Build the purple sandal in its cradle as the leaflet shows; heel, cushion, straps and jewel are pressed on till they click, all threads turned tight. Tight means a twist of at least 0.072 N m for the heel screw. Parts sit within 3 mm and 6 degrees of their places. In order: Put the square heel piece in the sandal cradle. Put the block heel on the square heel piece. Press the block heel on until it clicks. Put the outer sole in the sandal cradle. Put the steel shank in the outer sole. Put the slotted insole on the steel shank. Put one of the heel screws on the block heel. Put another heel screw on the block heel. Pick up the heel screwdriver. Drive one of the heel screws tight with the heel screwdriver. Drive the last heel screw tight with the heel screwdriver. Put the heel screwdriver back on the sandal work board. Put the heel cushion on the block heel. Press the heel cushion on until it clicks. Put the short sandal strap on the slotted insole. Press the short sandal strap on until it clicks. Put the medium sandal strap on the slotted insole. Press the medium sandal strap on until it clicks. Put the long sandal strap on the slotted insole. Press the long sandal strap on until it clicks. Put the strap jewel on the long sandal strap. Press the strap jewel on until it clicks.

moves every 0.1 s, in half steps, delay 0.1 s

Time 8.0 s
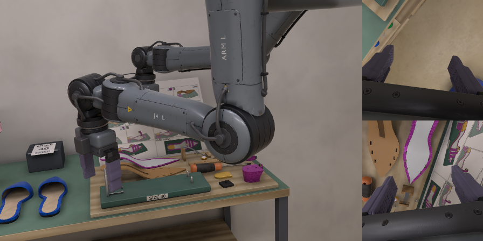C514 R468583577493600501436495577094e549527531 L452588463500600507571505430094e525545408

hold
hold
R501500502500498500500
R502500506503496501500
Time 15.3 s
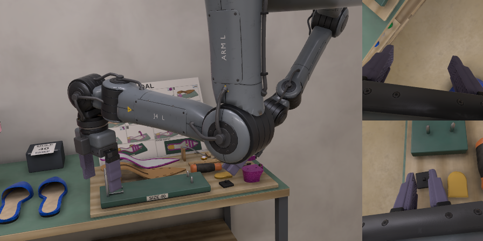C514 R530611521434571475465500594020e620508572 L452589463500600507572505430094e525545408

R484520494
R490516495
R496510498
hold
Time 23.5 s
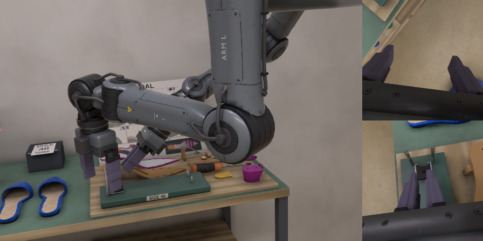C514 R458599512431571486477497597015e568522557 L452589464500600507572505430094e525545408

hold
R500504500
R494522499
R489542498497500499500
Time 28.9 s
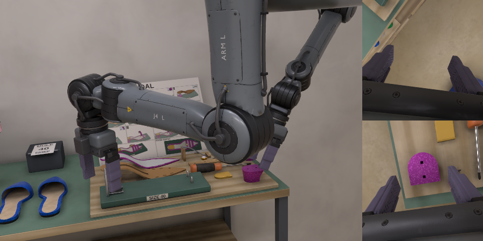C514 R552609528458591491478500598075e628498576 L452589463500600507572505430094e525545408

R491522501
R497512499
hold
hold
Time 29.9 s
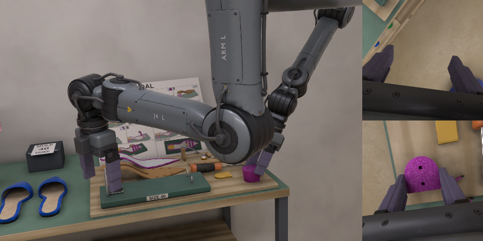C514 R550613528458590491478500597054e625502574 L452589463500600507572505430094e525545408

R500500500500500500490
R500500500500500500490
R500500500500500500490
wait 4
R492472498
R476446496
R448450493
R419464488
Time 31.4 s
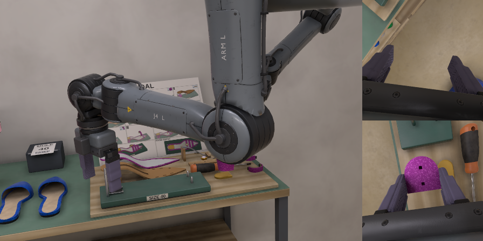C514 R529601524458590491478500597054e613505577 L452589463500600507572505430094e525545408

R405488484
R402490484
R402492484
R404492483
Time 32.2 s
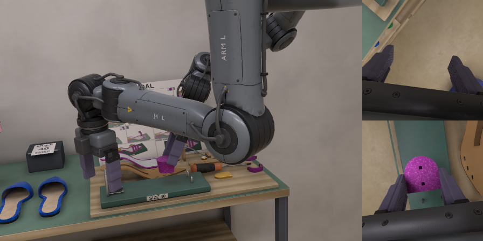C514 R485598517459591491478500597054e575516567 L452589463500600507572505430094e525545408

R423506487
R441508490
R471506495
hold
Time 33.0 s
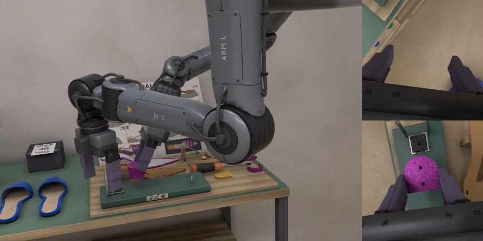C514 R467599514458590491478500597054e560516559 L452589463500600507572505430094e525545408

R456504490
R457504492
R459506491
R460508490
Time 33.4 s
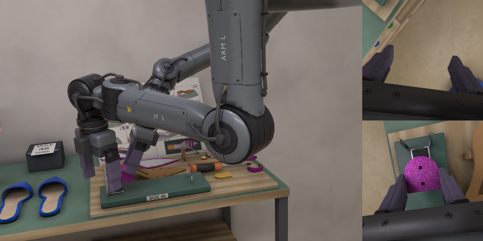C514 R458601512459591491477500597054e552516553 L452589463500600507572505430094e525545408

R472512494
R487516499
R498512501
hold
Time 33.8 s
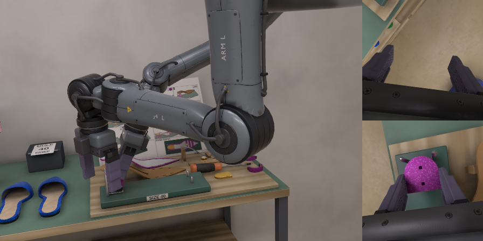C514 R452603511459591491478500597054e547515548 L452589463500600507572505430094e525545408

hold
hold
R499502498498500501500
R499506498497500502500
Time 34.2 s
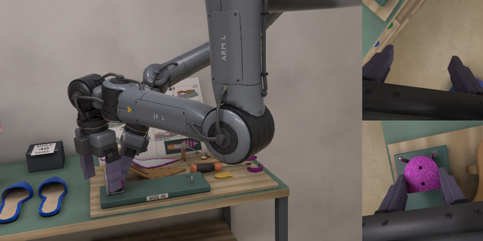C514 R452604511458590491478500597054e547516548 L452589463500600507572505430094e525545408

R500508500
R500508500
R500506500
hold
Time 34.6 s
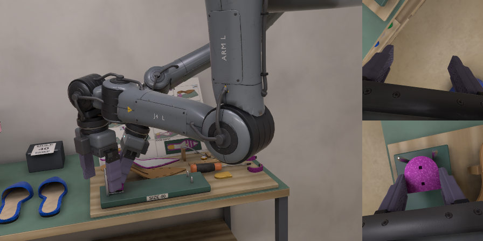C514 R452606511458590489478501597054e547516547 L452589463500600507572505430094e525545408

hold
hold
R500502500
R500504500500500500512
R500504500
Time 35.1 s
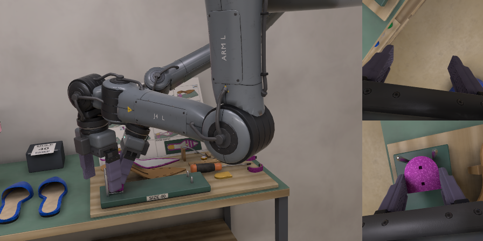C514 R452606511458590489478501597054e547516547 L452589463500600507572505430094e525545408

hold
hold
hold
hold
R499498498
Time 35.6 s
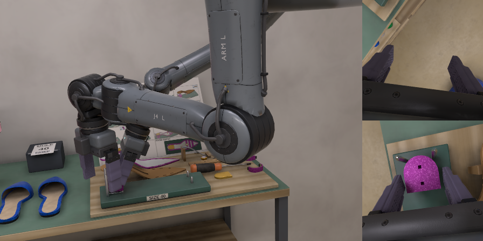C514 R452607511458590489478501597066e547516547 L452589463500600507572505430094e525545408

R500486500
R500476500
R499474503
R498478501
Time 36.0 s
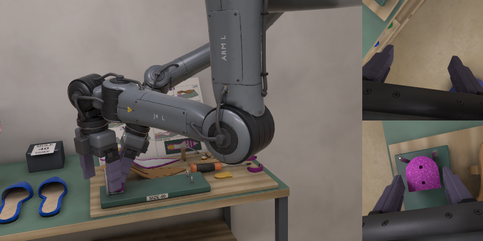C514 R452604511458590489478501597066e547516548 L452589463500600507572505430094e525545408

R500486500
hold
hold
hold
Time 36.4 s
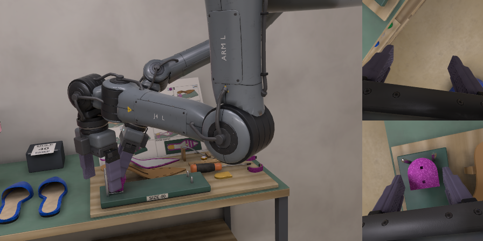C514 R452601511458590489478501597066e547515549 L452589463500600507572505430094e525545408

R494500499500500507460
R491500496499500513460
R491500496497500514460
R489498498495500515500
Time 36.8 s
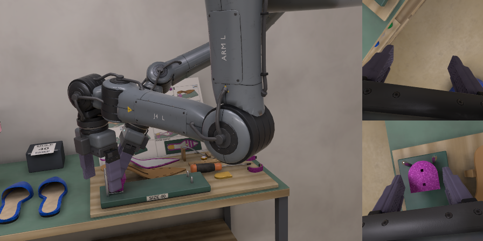C514 R451601510452587489478500597062e549516550 L452589463500600507572505430094e525545408

R487498499496500517460
R489498498498500515460
R490498495498500515500
R489498498497500514500
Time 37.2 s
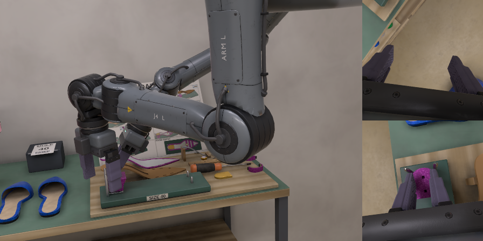C514 R448600510442581487477500597025e552517552 L452589463500600507572505430094e525545408

R493504500496500509500
R496510500499500506500
R502514499
R503512498
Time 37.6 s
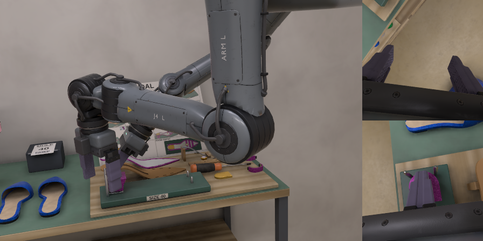C514 R447601510438577486477500597000e554519551 L452589463500600507572505430094e525545408

R502508499
hold
hold
R504512500
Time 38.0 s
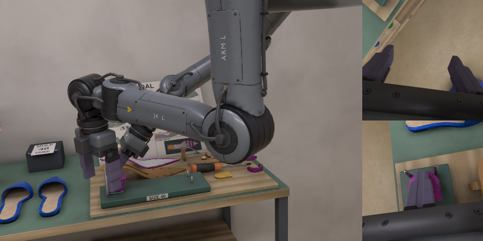C514 R447602510437576486477500597000e554519551 L452589464500600507572505430094e525545408

R507518500
R512522500
R513528499
R514532500
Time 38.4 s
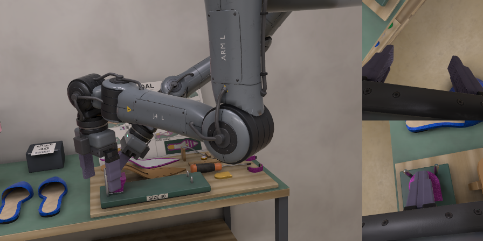C514 R447602510436576485478500597000e555519551 L452589464500600507572505430094e525545408

R516536499
R516538499
R516536499
R513526499
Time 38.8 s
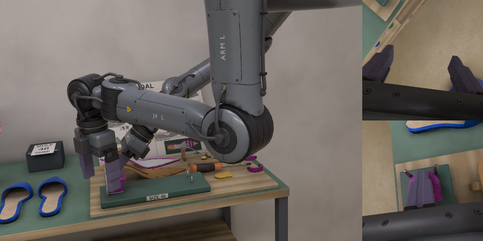C514 R447602510435575485478500597000e555520551 L451589464500600507572505430094e525545408

R509514499
R504504500
R503496501
R500494500
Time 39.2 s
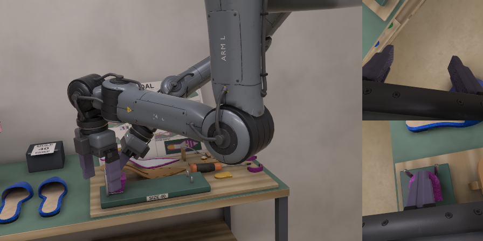C514 R447602510437576486477500597000e555519551 L452589463500600507572505430094e525545408

hold
R497504499
R500510500
hold
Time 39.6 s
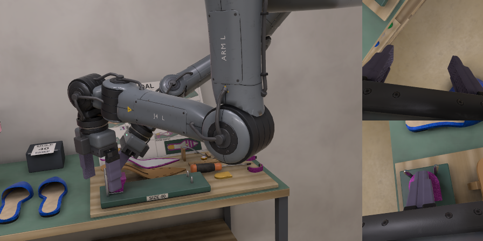C514 R447602510437577486478500597000e554519551 L452589463500600507572505430094e525545408

hold
R503490501500500500540
R503474501500500500540
R507470503500500500540
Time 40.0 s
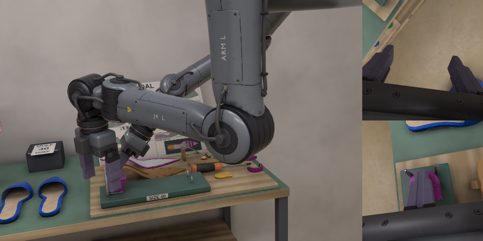C514 R447601510437577486477500597000e554519552 L452589463500600507572505430094e525545408

R515474505500500500540
R519478504500500500540e522500517
R519480504500500500540
R517480504500500500530
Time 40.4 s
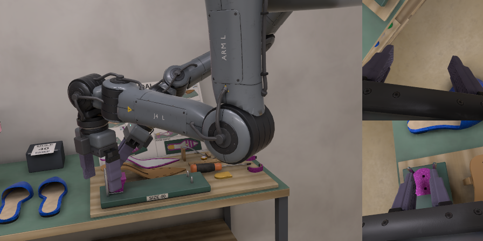C514 R451595511437577486478500597033e558518556 L452589463500600507572505430094e525545408

R518480505
R518480505
R517484504
R510490501
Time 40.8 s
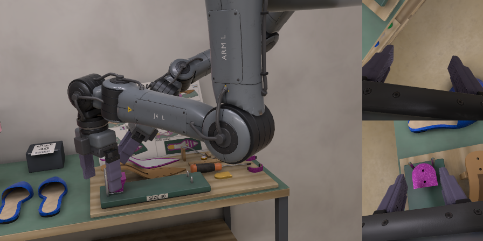C514 R455590512437577486478500597056e562517560 L452589463500600507572505430094e525545408

hold
hold
hold
R501506528499500506536
R501514558498502511500
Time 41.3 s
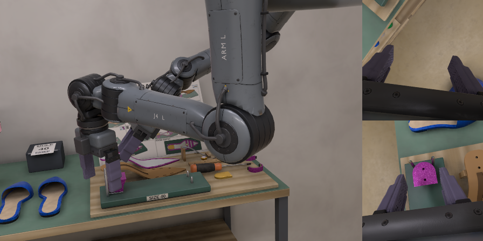C514 R455589512437577486478500597056e563516561 L452589463500600507572505430094e525545408

R505520579497504514500
R504520585495504515500
R505522589496504517500
R503520591498506515500
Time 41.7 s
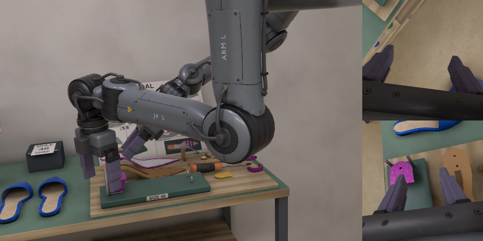C514 R456593527430570485480500598056e570516565 L452589463500600507572505430094e525545408

R504518573499504513500
R503512553499502510500
R503506527499502506500
hold
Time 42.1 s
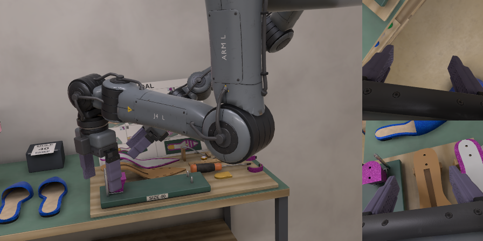C514 R457597544423562486482500598092e575516567 L452589463500600507572505430094e525545408

hold
hold
hold
R492522498500500500478
R486544497
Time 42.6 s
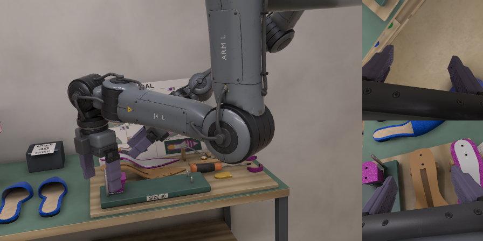C514 R457597545422562487483500599092e575516567 L452589463500600507572505430094e525545408

R484554494
R486552497
R492542498
R494528499
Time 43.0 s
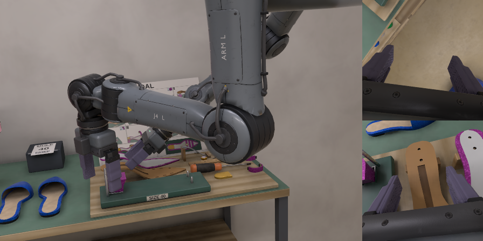C514 R454608544422562486483500599070e569520560 L452589463500600507572505430094e525545408

R497514499
R499504498500498500500
R501500502
hold
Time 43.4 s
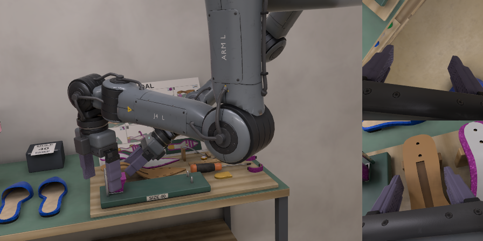C514 R453612543422561486482500598070e566522557 L452589463500600507572505430094e525545408

R500500500500500500497
hold
hold
hold
R500500500500500500497
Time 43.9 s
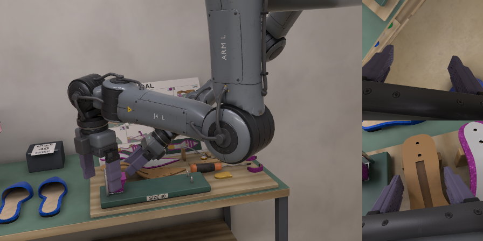C514 R453612544422561486482500598067e566522557 L452589463500600507572505430094e525545408

hold
R500500500500500500497
hold
R500500500500500500497
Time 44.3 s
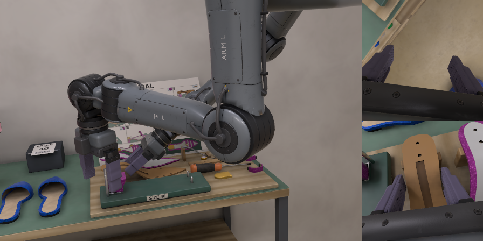C514 R453612544422561486482500598061e566522557 L452589463500600507572505430094e525545408

hold
R500500500500500500497
hold
R500500500500500500497
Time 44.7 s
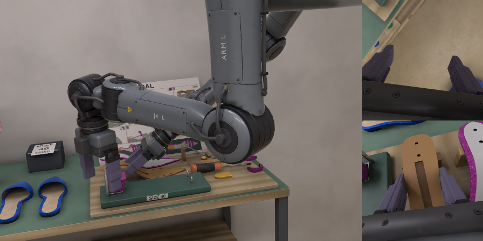C514 R453612544422561486482500598055e566522557 L452589463500600507572505430094e525545408

hold
hold
R500500500500500500497
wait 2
R500500500500500500497
R500496500
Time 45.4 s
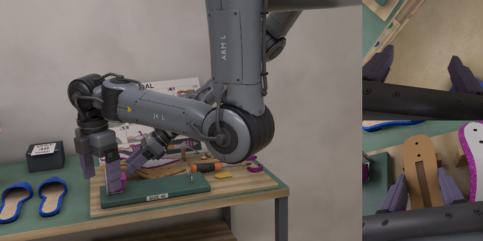C514 R453612544422561486482500598051e566522557 L452589463500600507572505430094e525545408

R500474500
R501452497500502500497
R510448479
R524456456
